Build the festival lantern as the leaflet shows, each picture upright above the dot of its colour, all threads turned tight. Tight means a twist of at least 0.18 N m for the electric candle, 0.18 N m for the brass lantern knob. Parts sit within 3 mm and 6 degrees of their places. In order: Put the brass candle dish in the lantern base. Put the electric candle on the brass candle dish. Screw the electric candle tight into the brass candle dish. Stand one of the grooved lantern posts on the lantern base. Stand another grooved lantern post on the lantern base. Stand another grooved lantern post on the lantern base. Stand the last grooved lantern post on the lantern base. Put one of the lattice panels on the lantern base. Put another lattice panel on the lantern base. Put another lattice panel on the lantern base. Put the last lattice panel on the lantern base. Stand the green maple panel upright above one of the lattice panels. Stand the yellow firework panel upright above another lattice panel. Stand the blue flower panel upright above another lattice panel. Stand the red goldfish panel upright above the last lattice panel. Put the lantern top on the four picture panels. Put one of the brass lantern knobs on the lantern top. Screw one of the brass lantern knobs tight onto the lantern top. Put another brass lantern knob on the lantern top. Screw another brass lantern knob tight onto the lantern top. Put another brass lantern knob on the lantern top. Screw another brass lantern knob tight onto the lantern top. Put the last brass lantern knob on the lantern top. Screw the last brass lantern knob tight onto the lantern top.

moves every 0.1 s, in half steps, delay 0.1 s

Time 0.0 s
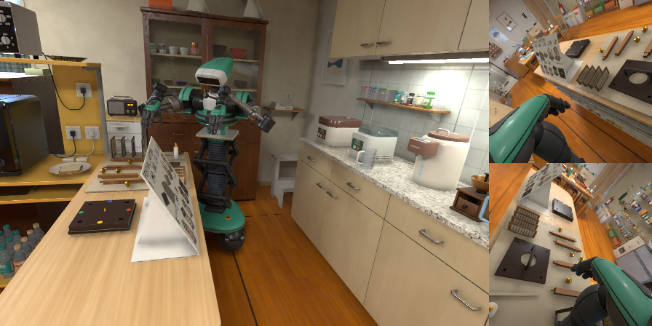C519 R375582635499600500476500403096t515488623i521606624m504606625r487607622l472604602e337577717 L462580615500600499524501597096t515512623i521394624m504394625r487393622l472396602e537576665

hold
R500496500 L500496500
R501486502e494476506 L501486502e494494502
R499472503e493456512 L499472503e492486506
R499458503498500501500e496440515 L501460504e492472510
R502454503e500438514 L502454503e491464511
R501446502e500434514 L501448502498500501500e489458509
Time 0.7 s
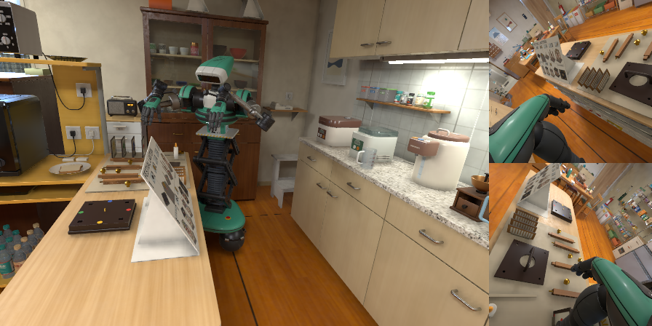C519 R375577635499600500476500403096t515488623i521606624m504606625r487607622l472604602e336569718 L462575616500600499524501597096t515512623i521394624m504394625r487393622l472396602e535573666

R500442500e502434511 L500444500e488456508
R500450500e502440511 L500450500e491456508
R500452500e502442511 L500452500e491456508
R500456500e502446511 L500456500e494456509
R500456500e502448511 L500458500e494458509
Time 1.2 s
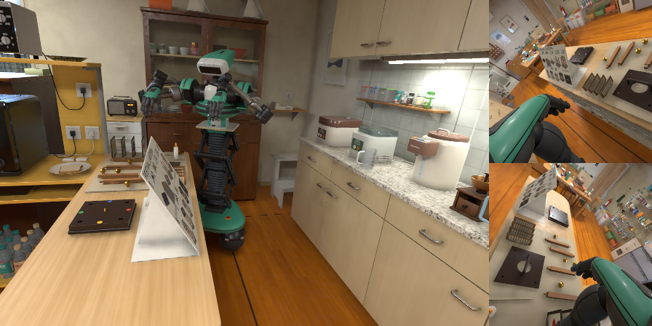C519 R375564635499600500476500403096t515488623i521606624m504606625r487607622l472604602e337553721 L462561616499600499524501597096t515512623i521394624m504394625r487393622l472396602e533562668

R500458500e501448509 L500458500e496458508
R500460500e501452509 L500460500e494460506
R500460500e503454508 L500462500e494462506
R500460500e502452506 L500460500e494460506
R500460500e502452506 L500460500e494460506
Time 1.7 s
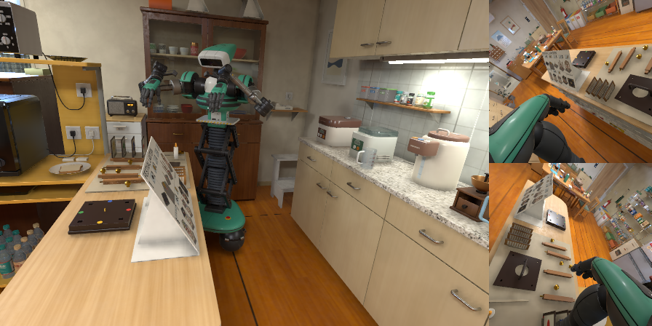C519 R375553635499600500476500403096t515488623i521606624m504606625r487607622l472604602e338540722 L462550616500600499524501597096t515512623i521394624m504394625r487393622l472396602e531552670

R500460500e502454506 L500460500e494460506
R500460500e502452506 L500458500e494458506
R500456500e502448506 L500456500502500499500e493458504
R500456500e501450504 L500458500e493460504
R500458500e501452504 L500460500e493462504
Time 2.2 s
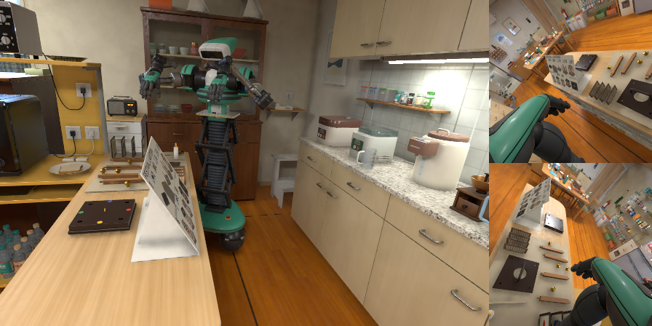C519 R375542635499600500476500403096t515488623i521606624m504606625r487607622l472604602e338527724 L462539616500600499524501597096t515512623i521394624m504394625r487393622l472396602e530541672

R500460500e501452504 L500460500e494462506
R500460500e501450504 L500460500e494462506
R499464498e499450506 L500464500e497464507
R500474500e499460506 L500474500e496476505
R500486500e498476504 L500486500e492490503
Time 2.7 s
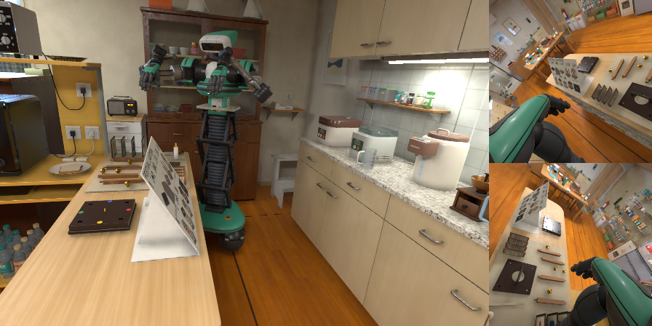C519 R375532635499600500476500403096t515488623i521606624m504606625r487607622l472604602e338514725 L462529615500600499524501597096t515512623i521394624m504394625r487393622l472396602e528531673

hold
hold
hold
hold
hold
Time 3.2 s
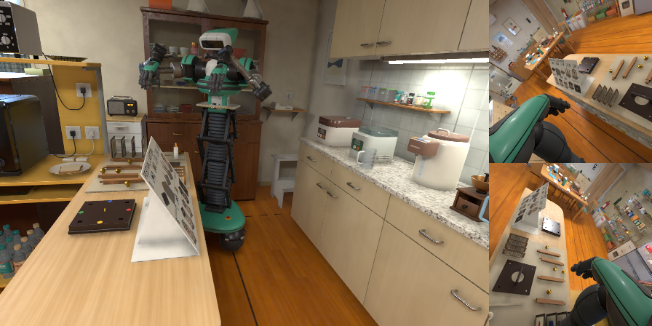C519 R375530635499600500476500403096t515488623i521606624m504606625r487607622l472604602e338511725 L462528615500600500524500597096t515512623i521394624m504394625r487393622l472396602e528530674

B501503500
B504512500
R502498499 B509525500
B514539500
B518549500
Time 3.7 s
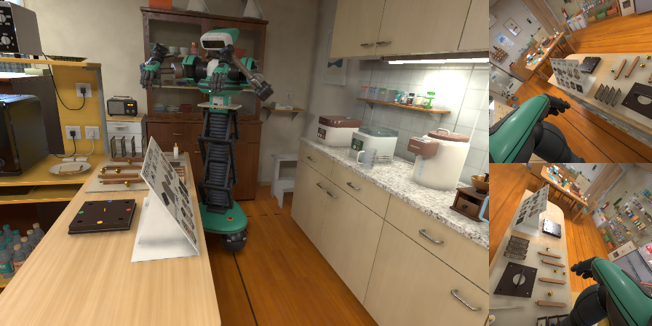C519 R381530631500600499476499403096t515488623i521606624m504606625r487607622l472604602e346511720 L468527611501600499524501597096t515512623i521394624m504394625r487393622l472396602e536530668

B520556501
B521559501
B520557500
B518551500
B514541500
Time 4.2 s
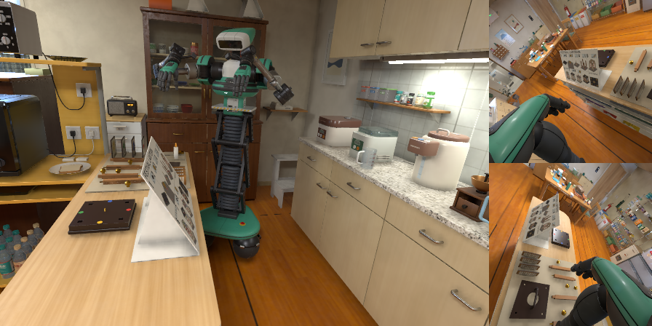C519 R410530612499600500476500403096t515488623i521606624m504606625r487607622l472604602e371511703 L497528593500600500524500597096t515512623i521394624m504394625r487393622l472396602e561530652

B510529500
B506515500
hold
B503501500
B505502500
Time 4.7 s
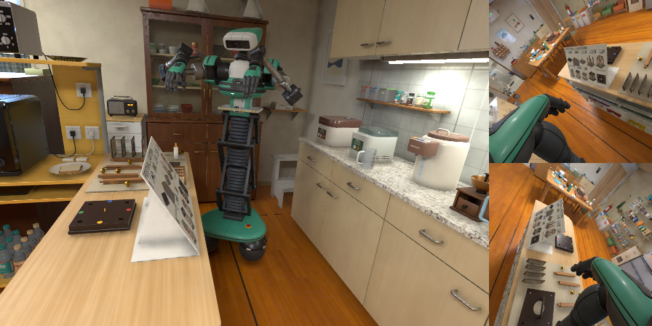C519 R416530608499600500476500403096t515488623i521606624m504606625r487607622l472604602e378511698 L503528589500600499524501597096t515512623i521394624m504394625r487393622l472396602e568530647

B507504500
B509505500
B512506500
B515507500
B517507500
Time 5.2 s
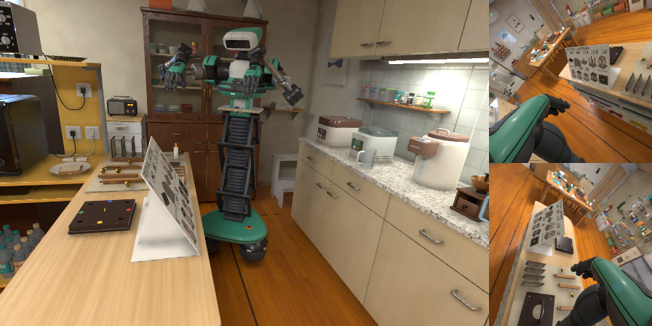C519 R418530603499600500476500403096t515488623i521606624m504606625r487607622l472604602e379511694 L504528584500600499524501597096t515512623i521394624m504394625r487393622l472396602e569530643

B519508500
L497500499 B521509500
B523511500
B525512500
B527513500
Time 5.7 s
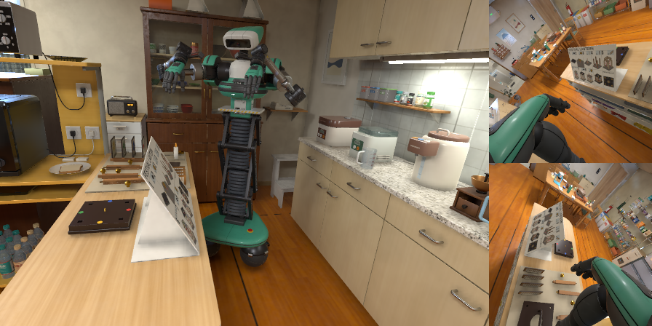C519 R419530592499600500476500403096t515488623i521606624m504606625r487607622l472604602e381511684 L506527573500600499524501597096t515512623i521394624m504394625r487393622l472396602e571530632

B529514500
B531515500
B533515500
B534516500
B535517500
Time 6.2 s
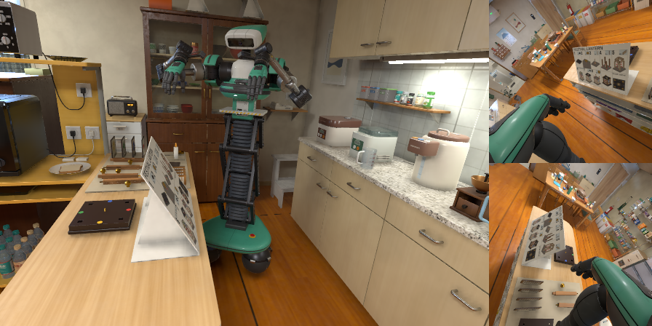C519 R422530575499600500476500403096t515488623i521606624m504606625r487607622l472604602e385511667 L509527556500600499524501597096t515512623i521394624m504394625r487393622l472396602e575530616

B537518500
B539518501
B540518501
B540519500
B541519500
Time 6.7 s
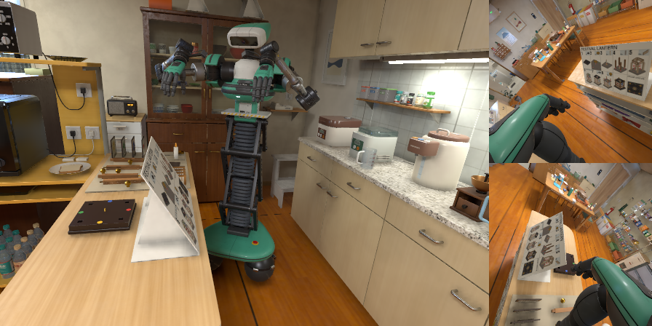C519 R427530554499600500476500403096t515488623i521606624m504606625r487607622l472604602e389511646 L514528534500600499524501597096t515512623i521394624m504394625r487393622l472396602e579530595

B542520500
B544520500
B544521500
B544521500
B544521500
